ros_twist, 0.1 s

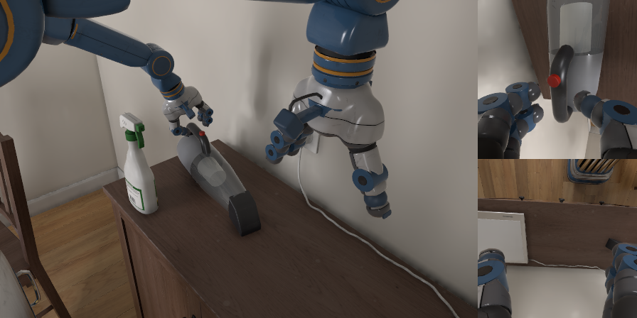R 501 -328 1238, 0 0 -100, 0 100 0, 115, tips 0 -72 116, 15 70 117, -15 70 117. L 700 266 978, 42 -2 -91, -89 16 -42, 35, tips 0 30 116, 15 -28 117, -15 -28 117. Camera 176 -558 1511, 53 64 -56, 77 -64 0

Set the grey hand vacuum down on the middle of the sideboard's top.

right_twist: {linear: {x: 0.000, y: 0.000, z: 0.000}, angular: {x: 0.00, y: 0.00, z: 0.00}}
right_gripper: {position: 0.115}
right_thumb: {thumb_x: 0.000, thumb_y: 0.000, thumb_z: 0.000}
right_index: {index_x: 0.000, index_y: 0.000, index_z: 0.000}
right_middle: {middle_x: 0.000, middle_y: 0.000, middle_z: 0.000}
left_twist: {linear: {x: 0.045, y: -0.010, z: -0.103}, angular: {x: 0.00, y: 0.00, z: 0.00}}
left_gripper: {position: 0.036}
left_thumb: {thumb_x: 0.000, thumb_y: 0.000, thumb_z: 0.000}
left_index: {index_x: 0.000, index_y: 0.000, index_z: 0.000}
left_middle: {middle_x: 0.000, middle_y: 0.000, middle_z: 0.000}
